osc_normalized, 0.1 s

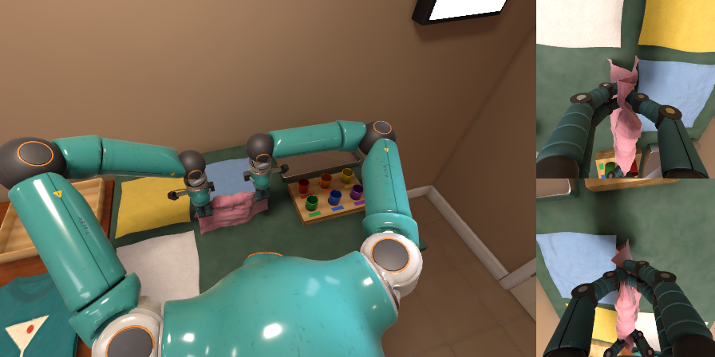R 435 -64 983, 17 0 -98, -98 -3 -17, 0, tips 0 -7 146, 12 4 148, -12 5 147. L 435 111 965, 15 1 -99, 99 0 15, 0, tips 0 6 144, 12 -7 146, -12 -7 145. Base. Camera -111 45 1685, 64 -16 -75, -26 -97 -1

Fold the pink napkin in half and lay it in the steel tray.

[0.040, 0.001, 0.016, -0.005, -0.012, 0.000, 1.00, 0.000, 0.000, 0.000, 0.000, 0.000, 0.000, 0.000, 0.000, 0.000, 0.044, 0.003, 0.013, 0.000, 0.000, 0.000, 1.00, 0.000, 0.000, 0.000, 0.000, 0.000, 0.000, 0.000, 0.000, 0.000, 0.000, 0.000, 0.000]
